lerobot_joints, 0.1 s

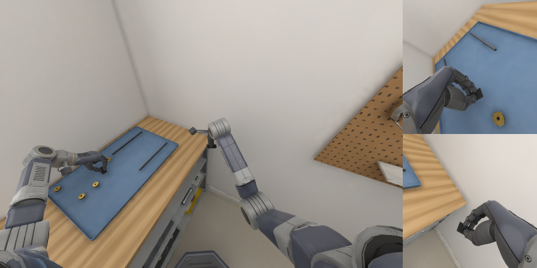R joints -6 40 -16 82 -5 -87 24, 602 -80 143, 0 0 -100, 100 -7 0, 3, tips 14 37 124, 24 55 125, 6 56 125, -10 43 56, -22 42 51. L joints 61 57 -46 43 73 -78 -74, 532 498 61, 0 0 -100, -78 62 0, 3, tips 15 -38 124, 24 -56 126, 6 -57 126, -10 -40 62, -21 -40 56. Torso joints 655. Base. Head -3 43. Camera 117 -2 672, 73 -4 -68, -5 -100 0
{"right_j1.pos": -6.1, "right_j2.pos": 40.2, "right_j3.pos": -16.2, "right_j4.pos": 81.6, "right_j5.pos": -5.0, "right_j6.pos": -86.6, "right_j7.pos": 24.4, "right_grip.pos": 4, "right_thumb_x.pos": 14.3, "right_thumb_y.pos": 37.2, "right_thumb_z.pos": 123.9, "right_index_x.pos": 23.5, "right_index_y.pos": 55.2, "right_index_z.pos": 125.3, "right_middle_x.pos": 6.1, "right_middle_y.pos": 56.0, "right_middle_z.pos": 125.0, "right_ring_x.pos": -9.9, "right_ring_y.pos": 43.1, "right_ring_z.pos": 55.9, "right_little_x.pos": -22.0, "right_little_y.pos": 42.2, "right_little_z.pos": 50.8, "left_j1.pos": 60.9, "left_j2.pos": 57.4, "left_j3.pos": -46.1, "left_j4.pos": 43.0, "left_j5.pos": 72.6, "left_j6.pos": -78.1, "left_j7.pos": -73.7, "left_grip.pos": 3, "left_thumb_x.pos": 15.1, "left_thumb_y.pos": -38.0, "left_thumb_z.pos": 124.1, "left_index_x.pos": 24.4, "left_index_y.pos": -55.6, "left_index_z.pos": 126.0, "left_middle_x.pos": 6.4, "left_middle_y.pos": -57.0, "left_middle_z.pos": 125.5, "left_ring_x.pos": -9.8, "left_ring_y.pos": -40.4, "left_ring_z.pos": 62.4, "left_little_x.pos": -20.9, "left_little_y.pos": -39.7, "left_little_z.pos": 56.3, "t1.pos": 655.5, "forward.pos": 0.0, "left.pos": 0.0, "turn_left.pos": 0.0, "pan.pos": -2.9, "tilt.pos": 42.9}

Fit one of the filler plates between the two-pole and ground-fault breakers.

{"right_j1.pos": -14.2, "right_j2.pos": 44.4, "right_j3.pos": -17.5, "right_j4.pos": 73.9, "right_j5.pos": -12.5, "right_j6.pos": -88.4, "right_j7.pos": 39.9, "right_grip.pos": 0, "right_thumb_x.pos": 14.8, "right_thumb_y.pos": 48.4, "right_thumb_z.pos": 120.0, "right_index_x.pos": 22.3, "right_index_y.pos": 49.0, "right_index_z.pos": 123.1, "right_middle_x.pos": 5.7, "right_middle_y.pos": 50.2, "right_middle_z.pos": 122.2, "right_ring_x.pos": -10.1, "right_ring_y.pos": 42.5, "right_ring_z.pos": 55.7, "right_little_x.pos": -21.7, "right_little_y.pos": 42.2, "right_little_z.pos": 50.7, "left_j1.pos": 62.9, "left_j2.pos": 59.5, "left_j3.pos": -46.2, "left_j4.pos": 50.5, "left_j5.pos": 72.4, "left_j6.pos": -82.0, "left_j7.pos": -65.6, "left_grip.pos": 0, "left_thumb_x.pos": 16.8, "left_thumb_y.pos": -50.4, "left_thumb_z.pos": 119.6, "left_index_x.pos": 22.0, "left_index_y.pos": -47.7, "left_index_z.pos": 123.0, "left_middle_x.pos": 6.1, "left_middle_y.pos": -49.9, "left_middle_z.pos": 122.5, "left_ring_x.pos": -9.8, "left_ring_y.pos": -40.4, "left_ring_z.pos": 59.4, "left_little_x.pos": -20.1, "left_little_y.pos": -39.9, "left_little_z.pos": 54.8, "t1.pos": 656.5, "forward.pos": 0.0, "left.pos": 0.0, "turn_left.pos": 0.0, "pan.pos": -2.9, "tilt.pos": 42.9}
